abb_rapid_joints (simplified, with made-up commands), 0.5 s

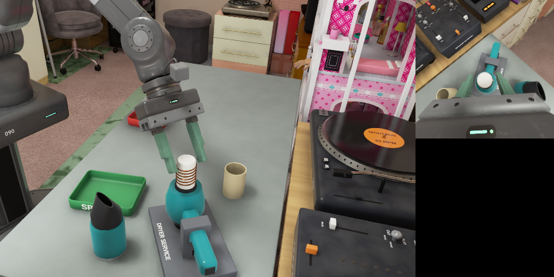R joints -4 47 76 -32 26 -132, 774 -65 970, 56 -18 -81, -31 -95 0, 53. Torso joints 456. Camera 1101 -506 1356, -46 72 -52, 82 57 5
MoveAbsJ [-4.4,46.7,76.4,-32.0,25.9,-132.5], v10, fine, tool0;
g_MoveTo 53.0;
Set_torso [455.8];

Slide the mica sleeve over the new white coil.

MoveAbsJ [-5.4,43.9,73.3,-26.7,31.4,-138.2], v100, fine, tool0;
